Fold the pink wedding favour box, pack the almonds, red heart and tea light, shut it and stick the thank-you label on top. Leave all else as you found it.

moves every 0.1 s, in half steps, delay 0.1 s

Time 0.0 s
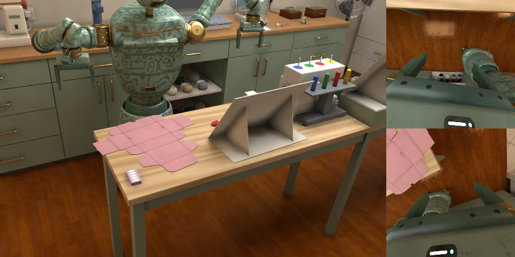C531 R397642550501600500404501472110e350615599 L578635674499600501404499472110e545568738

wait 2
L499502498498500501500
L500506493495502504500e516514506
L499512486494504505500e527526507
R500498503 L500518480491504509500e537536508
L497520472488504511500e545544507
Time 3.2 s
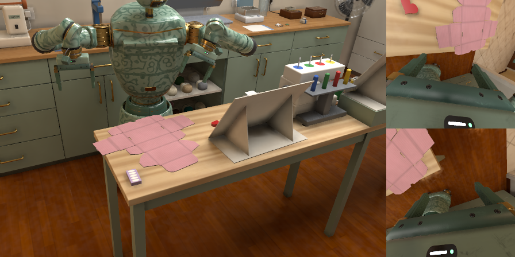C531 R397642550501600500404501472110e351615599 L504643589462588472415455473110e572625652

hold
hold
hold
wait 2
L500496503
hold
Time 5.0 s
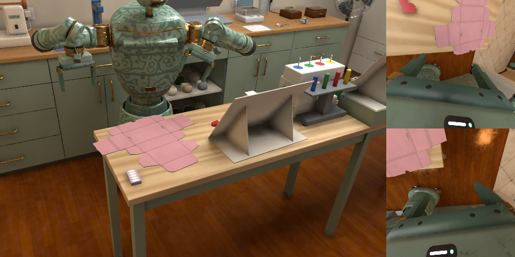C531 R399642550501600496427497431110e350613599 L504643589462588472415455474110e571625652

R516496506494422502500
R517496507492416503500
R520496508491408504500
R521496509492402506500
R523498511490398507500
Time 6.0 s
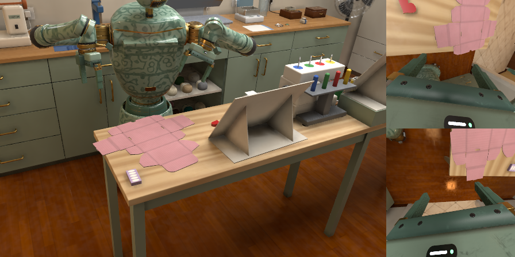C531 R411641556508598484583484446110e348610601 L504643589462588472415455474110e571625652

R530500521485390511500
R528500522485392511500
R528500522485396511500
R526500523485398511500
R528502525484404509500e496490505
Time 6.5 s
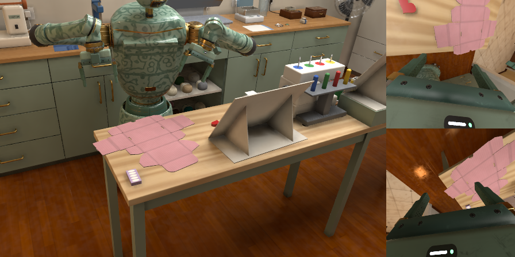C531 R419641561516597482591493540110e348609602 L504643589462588472415455474110e571625652

R525502524483408507500e495492506
R522500524483414507500e496492505
R522502524486422508500e500492503
R519502523487430507500 Le499508498
R517502520486436505500
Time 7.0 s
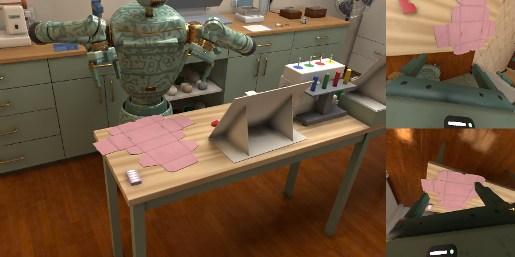C531 R425642567523596482538508592110e347607603 L504643589462588472415455474110e571625652

R514502519488444504500
R512500516490454503500
R511500515492462503500e497496502
R508500511494472502500e500492503
R505500506496480501500
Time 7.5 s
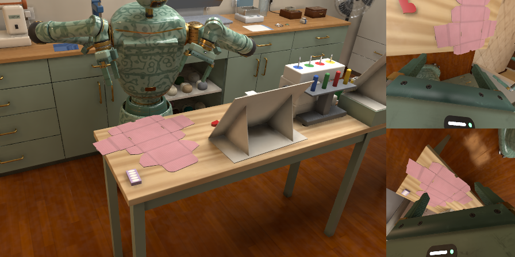C531 R428643571527595484499517598110e346606603 L504643589462588472415455474110e571626651

R501498504497490500500
hold
R500498500500500500500
hold
hold
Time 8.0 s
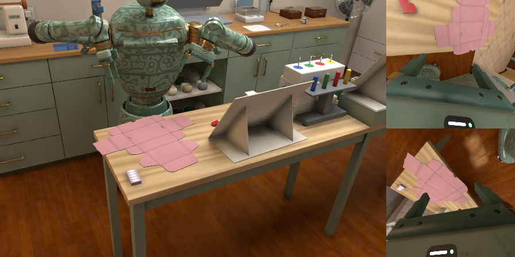C531 R428643571528595484494519598110e346606604 L504643589462588472415455474110e571626651

hold
hold
R500498503
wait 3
B500497503
B502489509
B503478518
B505468527
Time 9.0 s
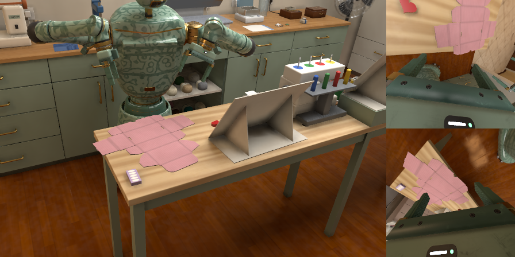C531 R428643569528595484492519598110e345606599 L504643589462588471416454471110e569626653

B506459535
B508451542
B510444548
B511438552
B512434555
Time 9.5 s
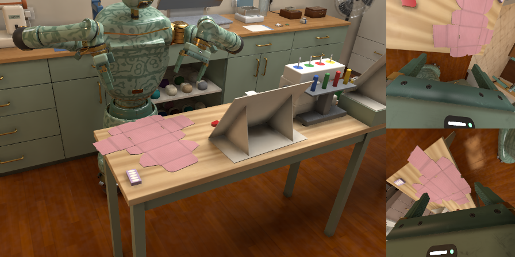C531 R427643558530595488478519596110e341606580 L499643588467588466420455460110e557626659

B512432557
B513432558
B513432559
B512434556
B511438552
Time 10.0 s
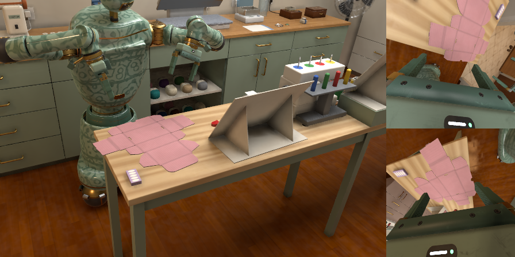C531 R429643541532595495459519589110e340606544 L493643585475588460431455444110e535626667

B510444547
B508451542
B506460535
B505468527
B503478518
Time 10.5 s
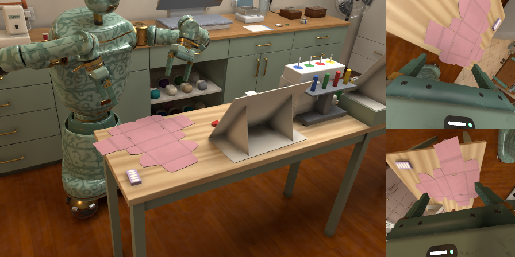C531 R432643528532595500445519581110e346606513 L489643582482588456441455434110e514626670

B502488509
hold
hold
hold
hold
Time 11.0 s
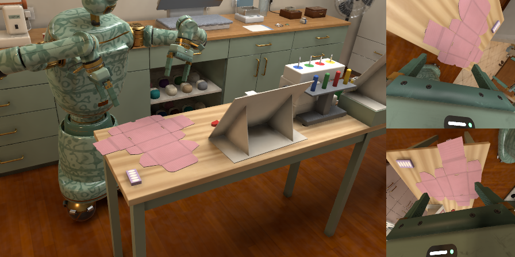C531 R433643526532595501443519580110e346606511 L488643581482588456442455433110e512626670

hold
hold
R494536495500500510500 L491520509483496524500
R489572488498498518500 L483542514466492549500
R488588487499498523500 L484554519459490559500
R487586485499498523500 L484550519459492559494
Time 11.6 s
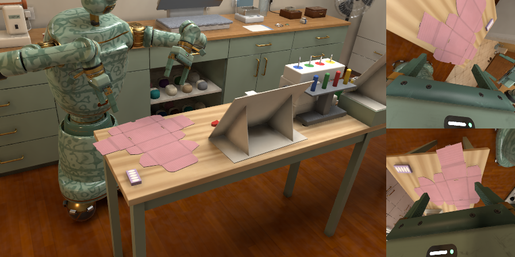C531 R432653525524597500441514580110e349609510 L486648583466574442457433439110e511641683

R484588484499498523500 L481548518459492559500
R486588483498498521500 L483548517457490560500
R487586485498498521500 L482550516457490560500e431604565
R486580488500500520500 L483548514461490555500e424602545
R491552491499500513500 L490532510477494536500e446568524
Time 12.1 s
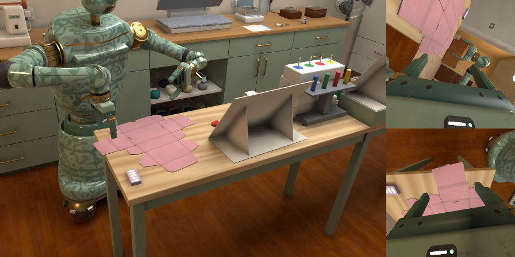C531 R428674521506600500439503579110e354614509 L482660587445528421501406466104e499662700

L496512505491498514500
hold
R498498501
hold
hold
R498520501
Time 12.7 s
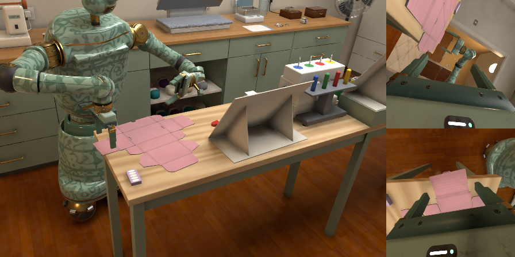C531 R428680520500600500439500579110e357616508 L481664589445510417518404477104e492671703

R500540500 L498498501
R500542500
R500528500
R500514500
hold
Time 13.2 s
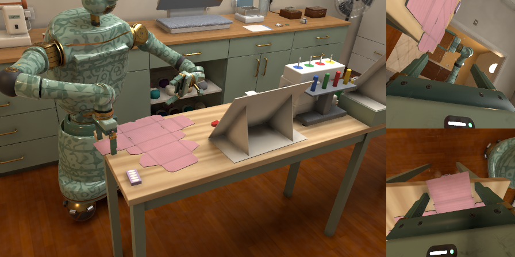C531 R428687520500600500439500579110e357620508 L481664589445510417517404477104e492670703

R498508501500500500470
hold
hold
R500508500
hold
hold
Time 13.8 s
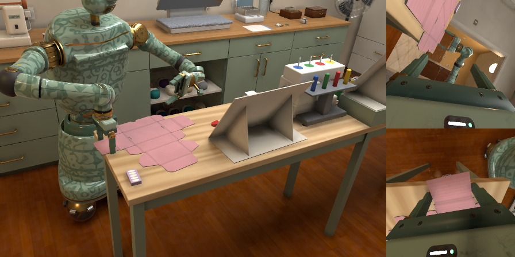C531 R428687520500600500439500579095e357620508 L481664589445510417517404477104e492670703

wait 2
R500494500502500503500
R500478500506500505500
R500458500514502509500
R497446502517502513500
R498444501519500513500
R500444503519500513500
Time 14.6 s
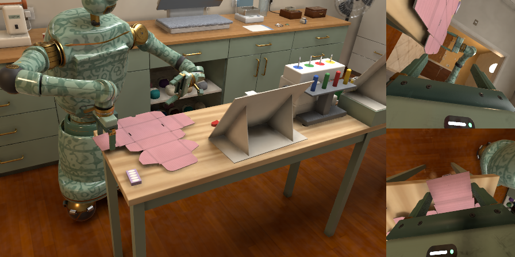C531 R427679520493599510439488579095e360615509 L481664589445510417517404477104e492670703

R500444503519502513500
R498448501518502512500 L495500496
R498468501512500506500 L474500477
R498488501 L448500456
L436500445
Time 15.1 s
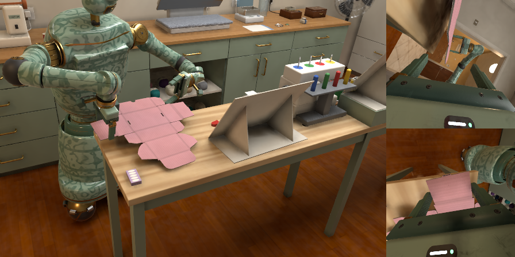C531 R427668520484596524441471576095e364611510 L477664585445510417518404477104e492672699

L436500445
L437502444
L441500449
L463496465
R498498501501500502500 L488494484500500500460
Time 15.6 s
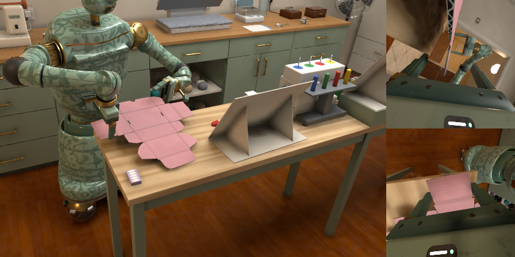C531 R427668520484596524441471576095e364611510 L461664571444510417517404477104e493676687

L504492495500500500460
L505492496501500502460
hold
hold
hold
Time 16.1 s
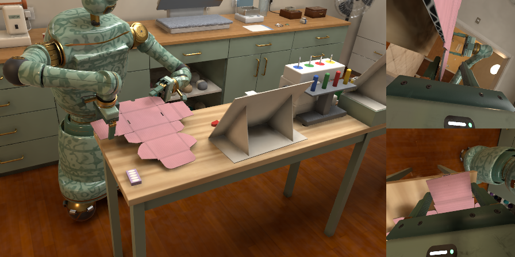C531 R427668520483596524441470575095e364611510 L462663569444510417518404477050e494675685

L500498500499500498460
L500498500499500498460
L499498498500500500479
hold
L498500501
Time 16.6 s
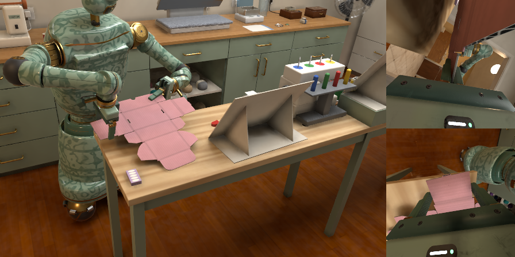C531 R427668520483595525442470575095e364611510 L462663569444510417518404477003e494675685

hold
hold
hold
R500500500499500498516
hold
hold
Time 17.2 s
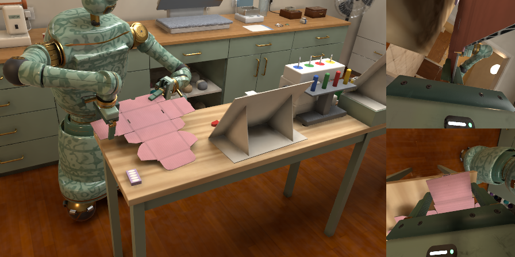C531 R427668520484596524441471576108e364611510 L462663569445510417518404477003e494675685

hold
R504488499505506496500
R514470492513514491500
R523472488524526482500
R529496492536538474500
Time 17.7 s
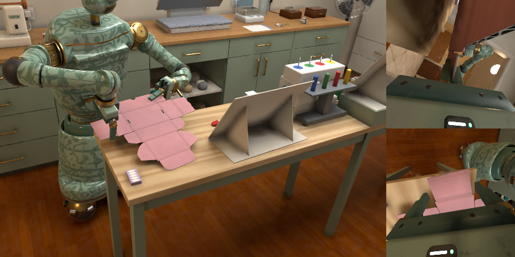C531 R429664519490595531445469578110e362612510 L462663569444510417518404477003e494675685

R529518496543546467500
R529522496548550463500e438566493
R529520496548550463500
R529520496546550462500 L498498501
R540520508542550462500
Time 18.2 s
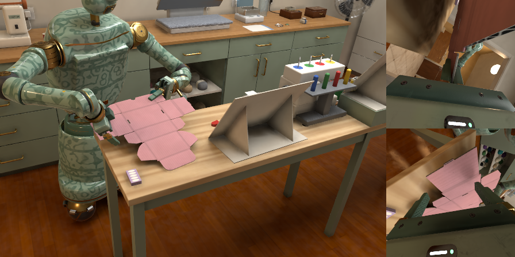C531 R438668517535572560467449579110e349629508 L462663569444510417518404477003e494675685

R558514530537546466500
R576506551526532474500 L500504500510498507500
R587502566512514489500 L503516500527498520500
R571500557 L503526498541498530500
R539496534 L502530499547500535500
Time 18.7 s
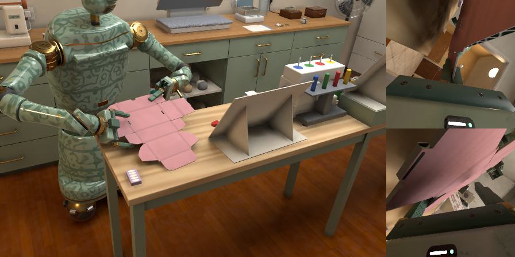C531 R455670527564548561476437574110e351639509 L462665569445515418527410466003e497672685

R510502510492498496500 L500528497549500534500
R500512503479492488500 L501526494549502534500
R500522503469490481492 L504528492550502535500
R500524503466490477500e488502501 L504528492549502537500
R498522501469490478483 L504530492547502535500
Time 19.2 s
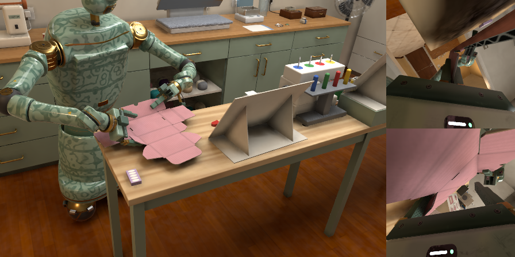C531 R458674529566551555469452582103e350639509 L463672568437529428551445434003e502665679

R499520498469488478500 L503532490546502533500
R500520497468486476490 L503534490549502534500
R501516494470486475500 L504534492549502534500
R501516494471488477490 L503526493538502525500
R503514493469488478500 L500514497519502513500
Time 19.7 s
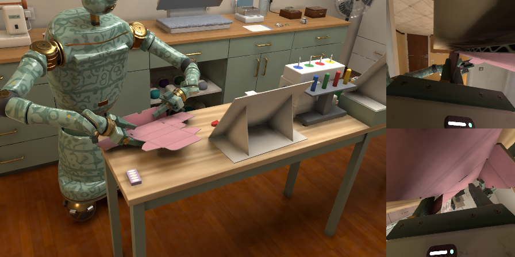C531 R458679528572551548453484587074e347642510 L465681565427535441561494421003e503662670

R502512496468486479494
R500512497468486479500
R504516499481486484494
R511516505505484494500
R513510511518486502460
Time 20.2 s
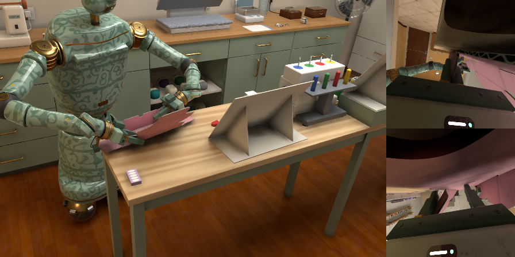C531 R458682527575548545444510582063e346645511 L465681565426534442561500421003e503662670

R509506513515492504460
R505502514508496504465
R503502508
hold
R502500503500500500500
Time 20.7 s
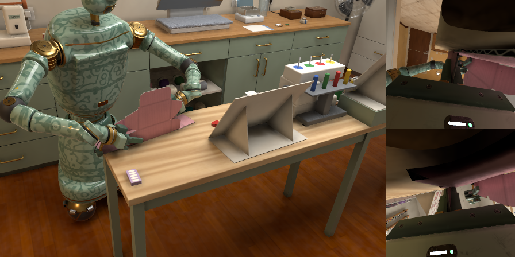C531 R460683528571544555439500579003e350648511 L466681565425534443560500420003e503662669

hold
hold
L508484501503480490522
R501500504 L525466504503460483500
R498502504492500496500 L541456505499452481500
